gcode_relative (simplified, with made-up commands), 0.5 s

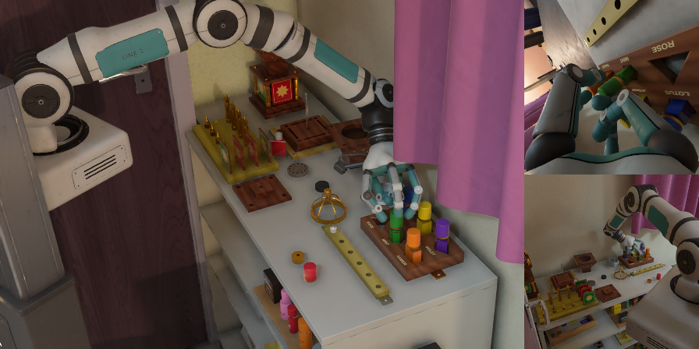R 523 -471 85, -47 -55 -69, 86 -45 -23, 31, tips 0 -27 147, -22 7 87, -9 -14 111, -16 22 147, -39 -13 146. Base. Camera -594 -1286 1115, 57 61 -55, 69 -72 -8

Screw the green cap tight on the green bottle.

G91 G1 X-4.8 Y-1.0 Z2.1 A-1.6 B0.9 C27.7 S32.7
